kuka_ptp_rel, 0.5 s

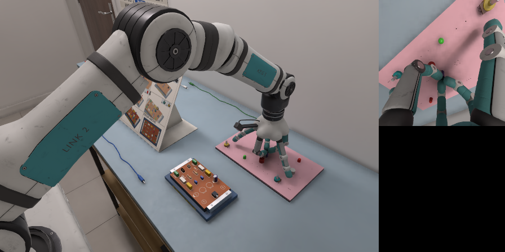R joints 0 56 70 0 54 1, 727 -4 827, 0 0 -100, 100 -3 0, 7, tips 0 -12 133, 107 -35 134, 7 9 133, -7 9 133, -106 -35 135. Torso joints 653. Base. Camera 195 -317 1403, 47 64 -61, 77 -63 -7

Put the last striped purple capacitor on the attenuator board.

PTP_REL {A1 -0.17, A2 -6.27, A3 5.41, A4 0.00, A5 0.84, A6 0.17}
GRIP(3.8)
